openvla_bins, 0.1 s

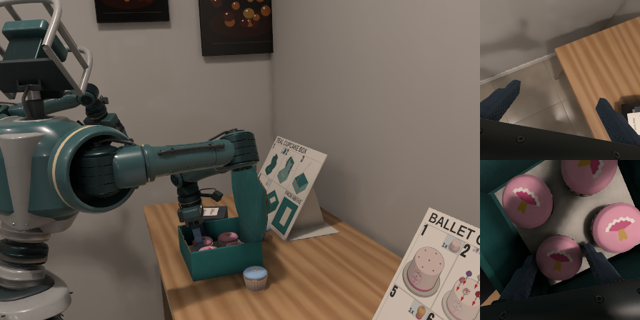R -114 244 1318, 23 95 21, 3 21 -98, 68. L -453 -56 1576, 21 75 62, 94 2 -33, 110. Base. Camera 557, -5 -98 -21

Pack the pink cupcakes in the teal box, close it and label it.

126 111 122 128 128 128 157 128 128 128 128 128 128 255 128 128 128
